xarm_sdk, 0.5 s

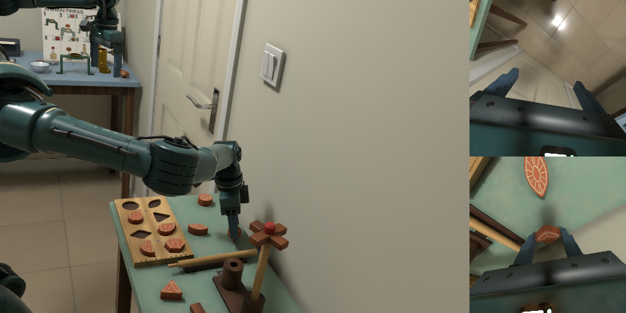R 510 -429 839, 16 -18 -97, 76 65 0, 49. L 513 165 1093, 0 0 -100, 0 100 0, 110. Base. Camera -249 -979 1465, 72 56 -42, 66 -74 15
right.set_servo_cartesian([509.7, -429.4, 839.0, 179.8, 14.2, 130.8])
right.set_gripper_position(382)
left.set_servo_cartesian([512.6, 164.9, 1093.3, 180.0, 0.1, -180.0])
left.set_gripper_position(850)
base.move(0.0, 0.0, 0.0)

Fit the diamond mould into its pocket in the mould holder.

right.set_servo_cartesian([428.0, -367.4, 871.4, 179.9, 11.7, 102.0])
right.set_gripper_position(346)
left.set_servo_cartesian([512.5, 165.0, 1093.4, 180.0, 0.1, -180.0])
base.move(0.0, 0.1, 0.0)
